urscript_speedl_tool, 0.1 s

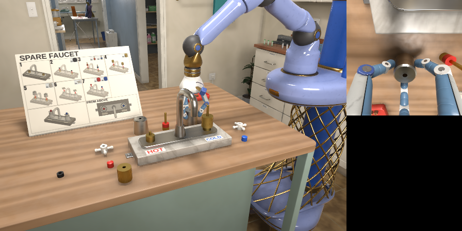R 65 407 926, -1 100 0, -99 -1 15, 49, tips 0 -31 147, 29 17 147, -28 16 147. Base. Camera 1290, 0 41 91, 100 1 0

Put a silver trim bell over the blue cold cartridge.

speedl(in_tool([0.000, 0.000, 0.000, 0.00, 0.00, 0.00]), a=5)
rq_move(201)
set_thumb([0.000, 0.000, 0.000])
set_index([0.000, 0.000, 0.000])
set_middle([0.000, 0.000, 0.000])
set_base([0.000, 0.000, 0.00])
